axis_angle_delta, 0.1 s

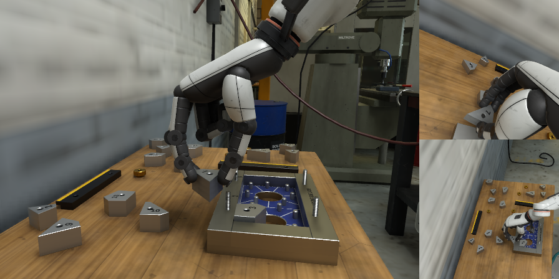R 596 176 106, 4 13 -99, 98 -20 1, 27, tips 21 41 177, 34 88 178, 9 92 178, -14 61 80, -31 59 72. Base. Camera 520 618 243, 16 -97 -20, -99 -16 1

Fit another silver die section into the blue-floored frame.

position: -0.8 -0.7 0.1; rotation: 0.05 0.00 1.00 8.5; gripper: 1.3; thumb: 0.3 2.2 -0.6; index: -0.2 -1.1 -0.3; middle: 0.0 -1.0 -0.4; ring: 0.0 0.0 0.0; little: 0.1 0.0 0.0
base: 0.0 0.0 0.0
